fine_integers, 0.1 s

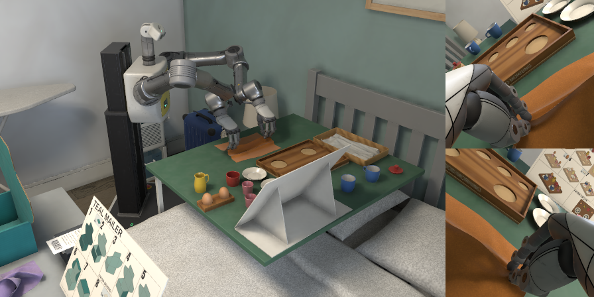R 498 -325 46, 3 -4 -100, 65 -76 5, 0, tips 18 47 133, 26 58 136, 6 58 134, -11 53 131. L 648 -205 46, 3 -4 -100, -65 76 -5, 0, tips 18 -48 132, 25 -60 135, 6 -57 134, -11 -54 132. Base. Camera 607 -2114 978, -8 88 -47, 100 8 -1
49785,-32513,4584,29018,10809,238,0,1800,4668,13302,2623,5769,13573,616,5792,13444,-1113,5253,13139,64771,-20529,4557,-10835,29269,-703,0,1822,-4763,13232,2527,-6015,13544,569,-5720,13361,-1149,-5438,13152,0,0,0

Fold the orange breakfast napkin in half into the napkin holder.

49852,-32509,4770,29016,10808,239,0,1899,6263,12604,2294,4575,13093,604,5384,13243,-1114,5243,13139,64740,-20520,4794,-10833,29269,-704,0,1927,-6093,12632,2296,-4847,13067,570,-5462,13250,-1151,-5430,13152,-13,2,1
